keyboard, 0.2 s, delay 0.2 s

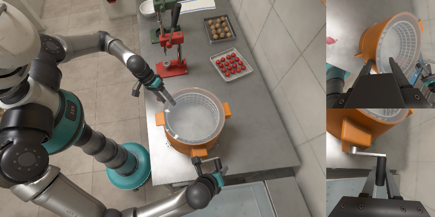R 141 767 107, 47 78 41, 83 -55 10, 24. L -56 729 392, 47 83 -29, 71 -55 -44, 51. Camera 922, -10 89 44, 99 11 0

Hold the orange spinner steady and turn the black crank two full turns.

R> a21 r4 s3 j1 x4 L> x3
